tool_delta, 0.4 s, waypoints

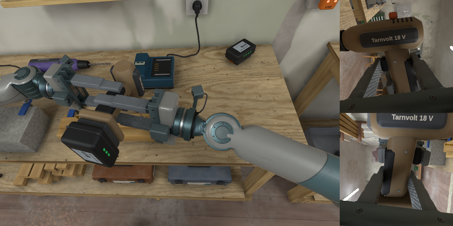R -176 357 261, -96 -1 27, -4 99 -10, 46. L -150 368 299, 97 0 -25, 1 -100 2, 61. Camera 635, -7 83 56, 100 8 0

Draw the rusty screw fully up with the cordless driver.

R500495501501500503490 L500500500500500499489
